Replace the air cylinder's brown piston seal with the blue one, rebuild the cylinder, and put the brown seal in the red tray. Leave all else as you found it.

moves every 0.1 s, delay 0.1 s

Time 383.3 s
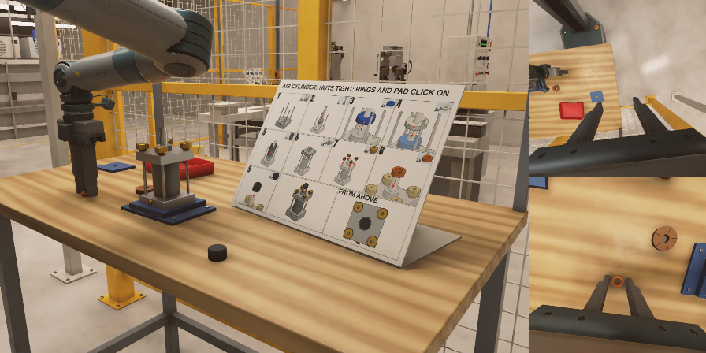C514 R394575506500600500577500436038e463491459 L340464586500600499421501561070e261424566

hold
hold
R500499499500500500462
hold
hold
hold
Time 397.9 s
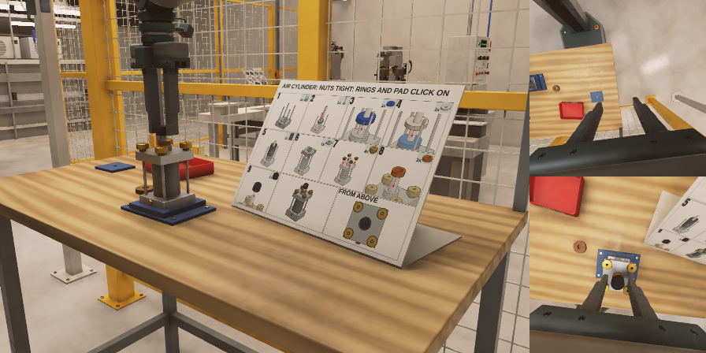C514 R448534478500600500577500436046e493461406 L340464586500600499421500561070e261424566

R499488499
R498478501500500500516
R491472514
R482472528
R474486543e490493556
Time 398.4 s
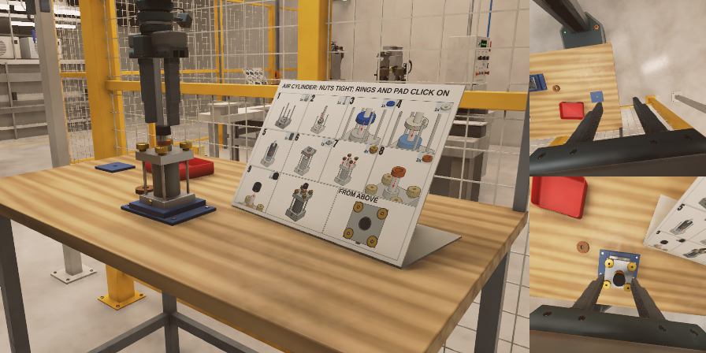C514 R446527481500600500577500436062e493458410 L340464586500600499421500561070e261424566

R469502550e486501563
R469520551e483512562
R470533548e481521557
R474544543e480527550
R476551538
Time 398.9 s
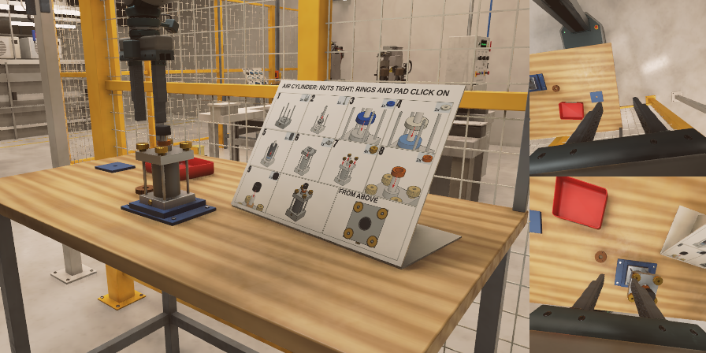C514 R435534500500600499577499436062e487461433 L340465586500600499421501561070e261424566

R480557531
R483561527
R487564521
R490564517
R493556511
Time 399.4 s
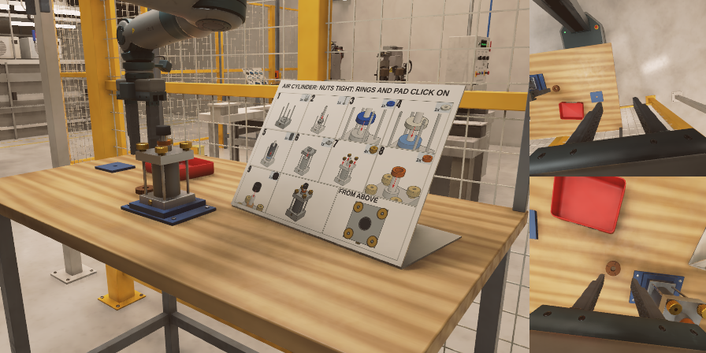C514 R428557511500600499577499436062e479476445 L340464586500600499421501561070e261424566

R496545506
R498528503
hold
hold
hold
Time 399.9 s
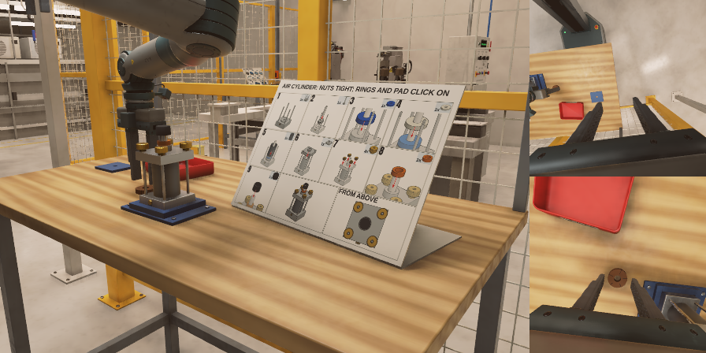C514 R427569513500600500577500436062e476483446 L340464586500600499421501561070e261424566

hold
R500507499
R500513499
R500517499
R500515499
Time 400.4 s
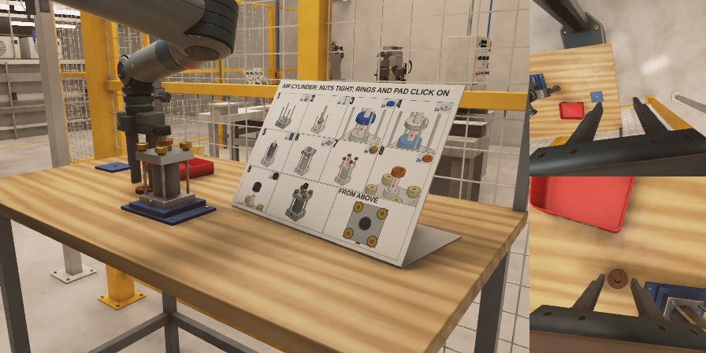C514 R427572513500600500577500436062e475485446 L340464586500600499421501561070e261424566

R500510499
hold
hold
hold
R500499498500500500460
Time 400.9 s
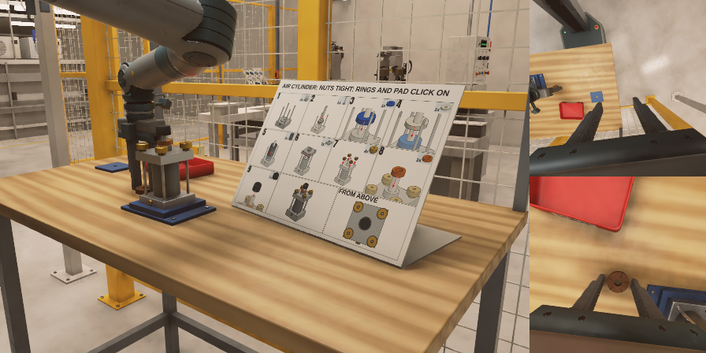C514 R427575514500600500577500436059e475486446 L340464586500600499421501561070e261424566

R500499498500500500460
R500499498500500500460
R500499499500500500490
R500499499501500500490
R500499499501500500490e500497502
hold
R500499499500500500500
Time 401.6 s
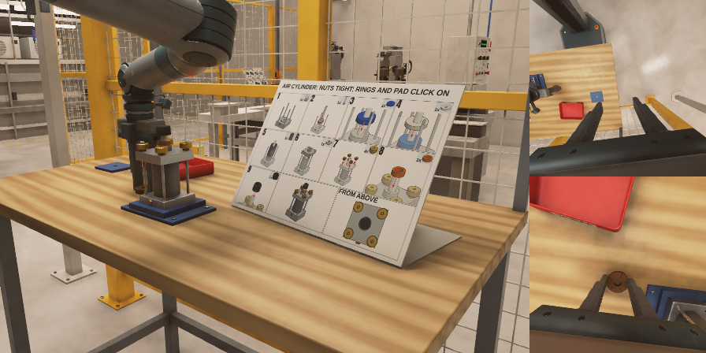C514 R427575513500600500577500436047e475486446 L340464586500600499421501561070e261424566

hold
hold
hold
hold
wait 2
R501489500
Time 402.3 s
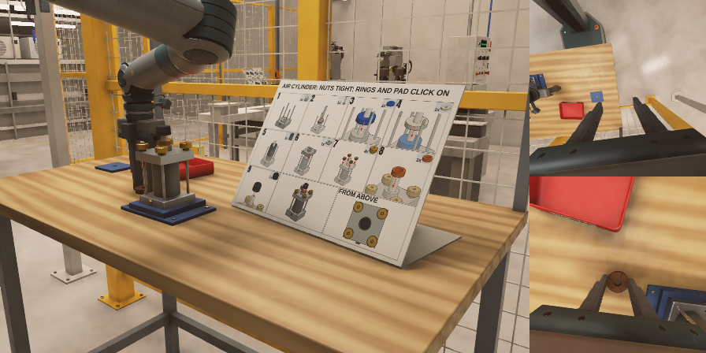C514 R427575513500600500577500436047e475486446 L340464586500600499421501561070e261424566

R502478504
R505466517
R507461532
R511465548
R513473558
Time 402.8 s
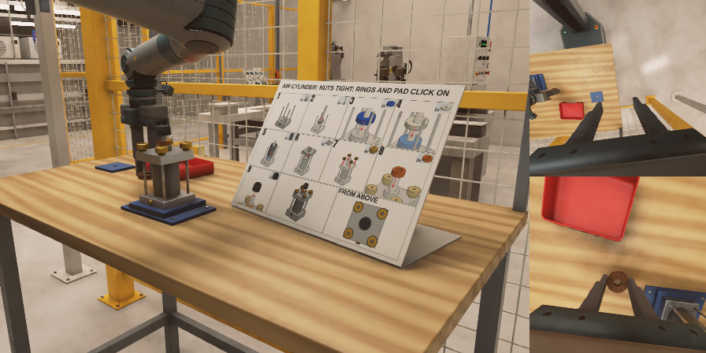C514 R429564521500600500577500436047e474480451 L340464586500600499421500561070e261424566

R515483564
R515490566
R516495567
R516498565
R514500556
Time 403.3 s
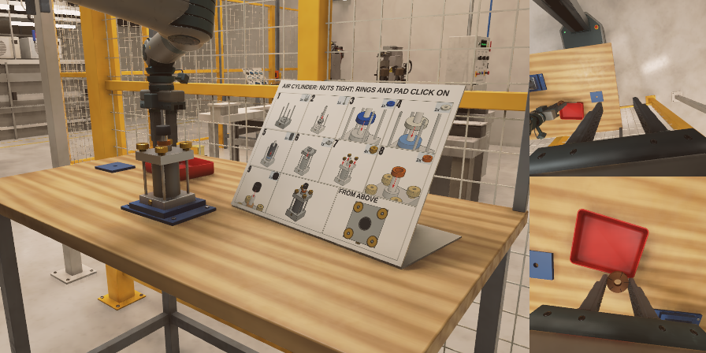C514 R435560550499600499577500436047e461477468 L340464586500600499421500561070e261424566

R511500544
R507500527
hold
hold
R501499500
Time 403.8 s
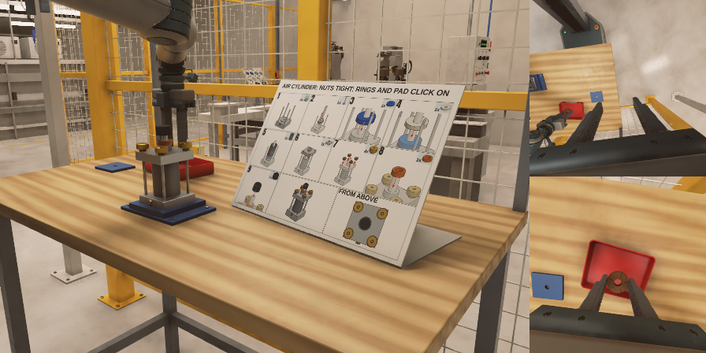C514 R437561559500600500577500436047e452477476 L340465586500600499421501561070e261424566

hold
hold
R500510499
R500520499
R500531498
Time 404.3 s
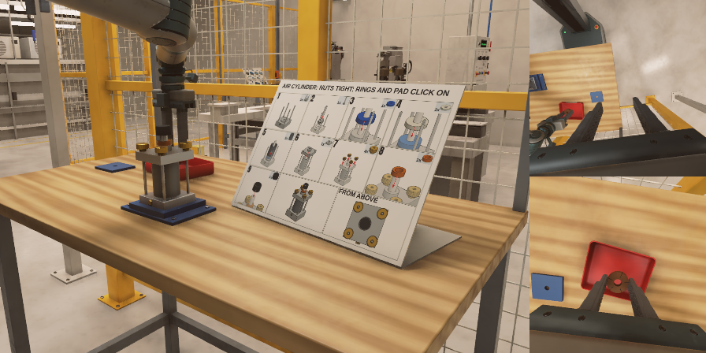C514 R437563559500600500577500436047e451478477 L339464586500600499421501561070e261424566

R500533498
R500529498
R500523498
R500513499
hold
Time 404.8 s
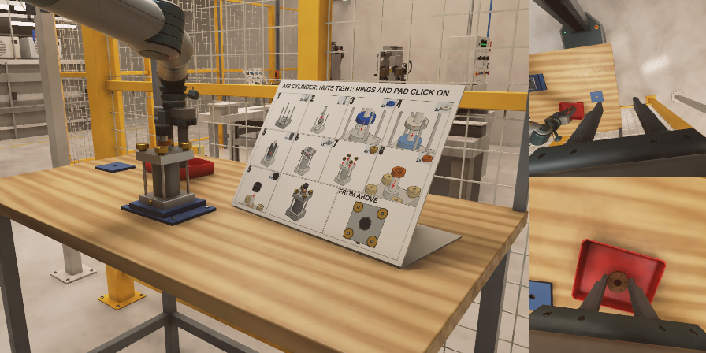C514 R437574559500600500577500436047e447484477 L340465586500600499421501561070e261424566

hold
hold
hold
R500500498500500500514
hold
hold
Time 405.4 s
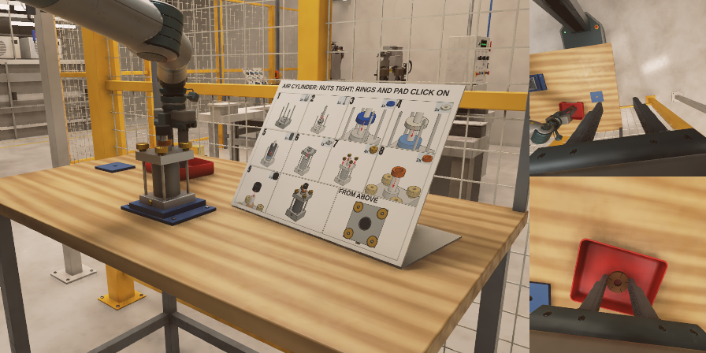C514 R437574559500600500577500436061e447484477 L340465586500600499421501561070e261424566

hold
R500498498
R500489498
R500476498
R499458495
R498445490500500500509
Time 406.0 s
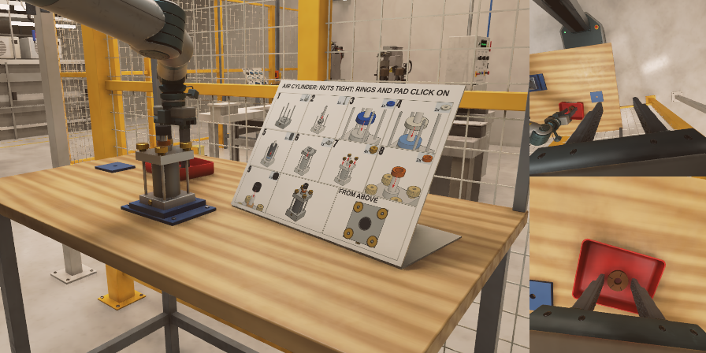C514 R437569559500600500577500436061e449481477 L340465586500600499421501561070e261424566

R495437482
R493435475
R491435470
R490437468
R491446471
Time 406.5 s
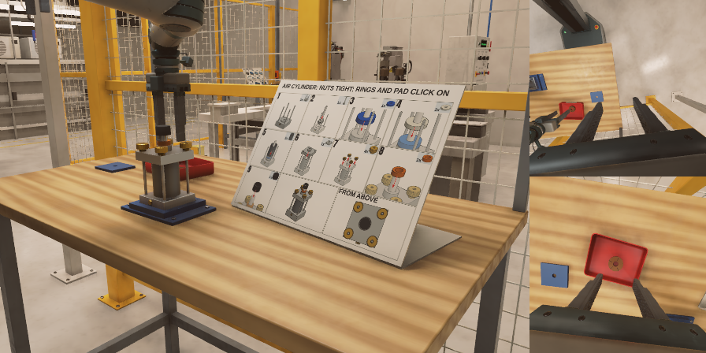C514 R435545551500600501577500436070e461468470 L340464586500600499421501561070e261424566

R492457476
R495473484
hold
R499494495
hold
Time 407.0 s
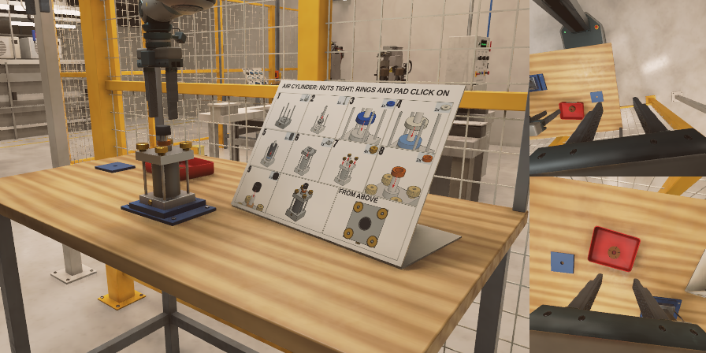C514 R433534545500600500577500436070e466463466 L340464586500600499421501561070e261424566

hold
hold
hold
hold
R501499498
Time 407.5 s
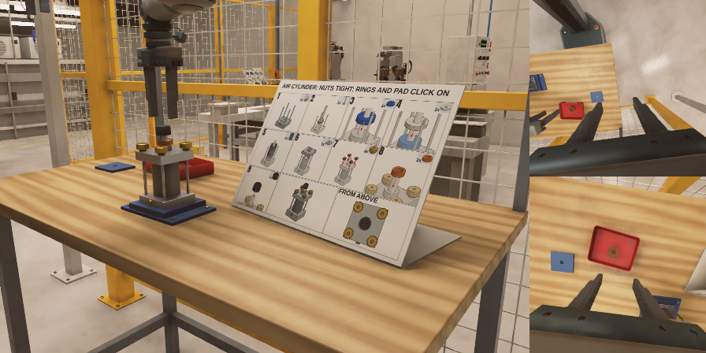C514 R433534545500600500577500436070e466462466 L340464586500600499421501561070e261424566

hold
hold
hold
hold
hold
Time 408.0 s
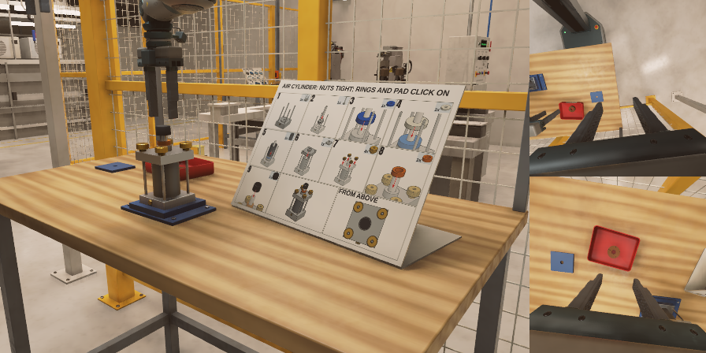C514 R433534545500600500577500436070e466462466 L340464586500600499421501561070e261424566

done
